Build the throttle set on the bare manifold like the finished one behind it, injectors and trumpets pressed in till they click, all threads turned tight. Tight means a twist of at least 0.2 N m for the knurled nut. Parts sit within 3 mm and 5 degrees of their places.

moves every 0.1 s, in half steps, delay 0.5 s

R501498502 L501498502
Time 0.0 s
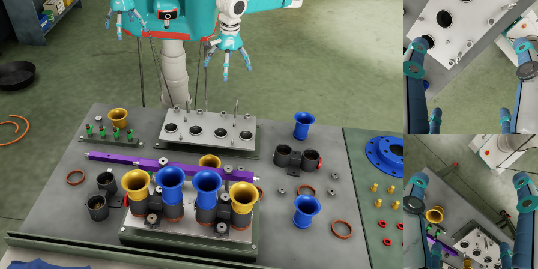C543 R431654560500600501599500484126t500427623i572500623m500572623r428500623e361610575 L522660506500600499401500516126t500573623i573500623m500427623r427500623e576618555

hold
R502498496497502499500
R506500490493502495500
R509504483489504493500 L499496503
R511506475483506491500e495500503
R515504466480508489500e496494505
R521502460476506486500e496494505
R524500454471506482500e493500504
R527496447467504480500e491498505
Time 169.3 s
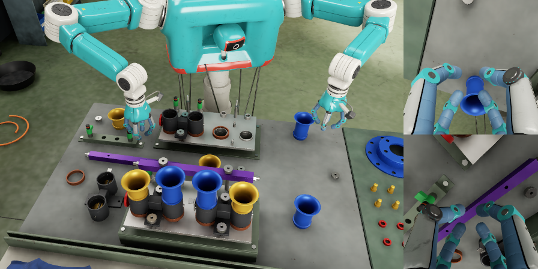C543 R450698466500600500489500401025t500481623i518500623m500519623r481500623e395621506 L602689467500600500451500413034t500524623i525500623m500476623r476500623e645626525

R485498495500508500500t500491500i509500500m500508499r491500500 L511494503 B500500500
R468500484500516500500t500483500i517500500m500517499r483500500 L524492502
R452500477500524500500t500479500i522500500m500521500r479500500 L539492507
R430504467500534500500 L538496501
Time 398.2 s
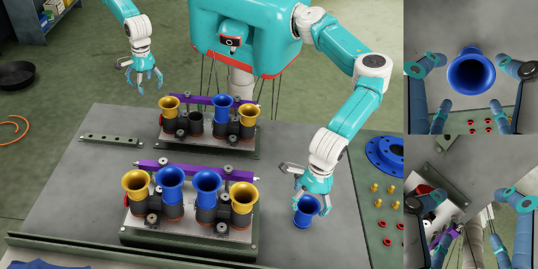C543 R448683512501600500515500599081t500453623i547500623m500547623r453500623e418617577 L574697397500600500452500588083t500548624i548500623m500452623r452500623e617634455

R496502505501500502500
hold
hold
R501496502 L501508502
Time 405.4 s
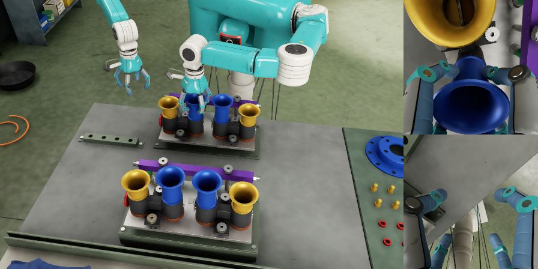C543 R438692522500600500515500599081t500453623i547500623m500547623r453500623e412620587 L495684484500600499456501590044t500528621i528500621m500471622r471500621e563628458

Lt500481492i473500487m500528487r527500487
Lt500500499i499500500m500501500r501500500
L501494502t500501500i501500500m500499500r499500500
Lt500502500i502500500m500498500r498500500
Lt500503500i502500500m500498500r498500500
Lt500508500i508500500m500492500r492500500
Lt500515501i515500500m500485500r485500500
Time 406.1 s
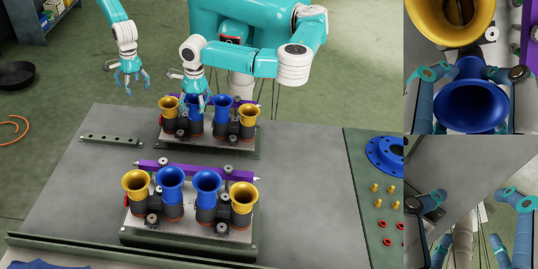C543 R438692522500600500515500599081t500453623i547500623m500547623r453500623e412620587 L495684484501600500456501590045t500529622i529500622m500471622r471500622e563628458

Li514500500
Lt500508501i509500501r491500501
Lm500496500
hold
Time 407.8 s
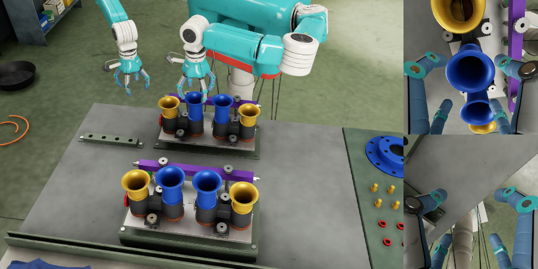C543 R438692522500600500515500599081t500453623i547500623m500547623r453500623e412620587 L498664483501600500456501590081t500547623i547500623m500453623r453500623e567617458

L524480498
L511490498
hold
hold
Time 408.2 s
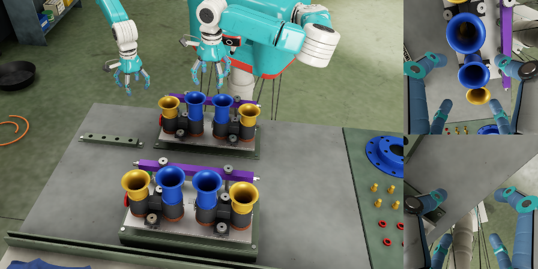C543 R438692522500600500515500599081t500453623i547500623m500547623r453500623e412620587 L511651481500600500456501590081t500547623i547500623m500453623r453500623e579611457

hold
hold
hold
hold
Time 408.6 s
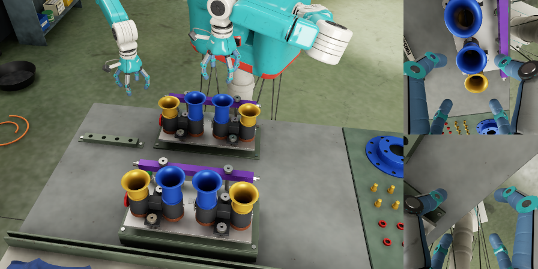C543 R438692522500600500515500599081t500453623i547500623m500547623r453500623e412620587 L515648480500600500456500590081t500547623i547500623m500453623r453500623e582610456

hold
hold
hold
hold
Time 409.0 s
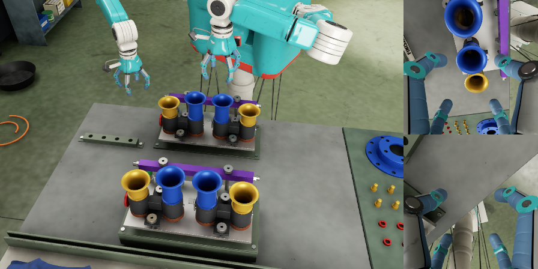C543 R438692522500600500515500599081t500453623i547500623m500547623r453500623e412620587 L515648480500600500456501590081t500547623i547500623m500453623r453500623e582610456

hold
hold
hold
hold
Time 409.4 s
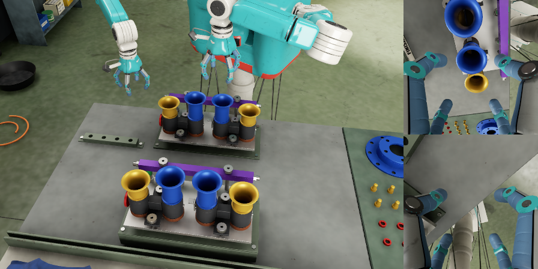C543 R438692522500600500515500599081t500453623i547500623m500547623r453500623e412620587 L515648480500600500456501590081t500547623i547500623m500453623r453500623e581610456

done
